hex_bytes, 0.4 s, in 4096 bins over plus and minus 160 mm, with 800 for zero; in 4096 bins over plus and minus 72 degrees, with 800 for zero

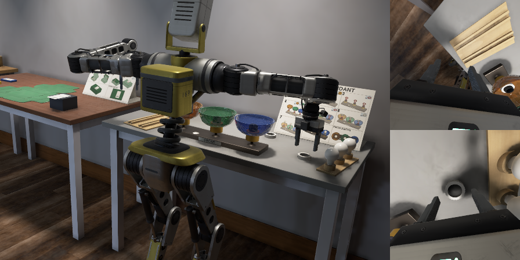R 501 540 1546, 0 100 0, 71 0 -70, 76. L -310 402 1907, 0 100 0, 100 0 7, 66. Base. Camera 599, 1 30 95, 100 -5 0

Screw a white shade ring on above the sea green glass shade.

7FF8018CD8008008004F580080080080080080066A800800800
